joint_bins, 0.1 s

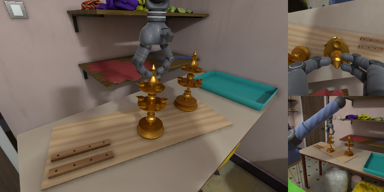R joints 135 34 -120 112 -74 33 79, 690 -178 284, 0 0 -100, 12 99 0, 26, tips 0 -25 159, 15 24 160, -15 24 160. Torso joints 570. Camera 282 136 478, 73 -48 -49, -55 -84 2

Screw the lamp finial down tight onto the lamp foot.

130 127 125 128 131 129 91 44 128 128 128 128 128 128 128 128 128 129
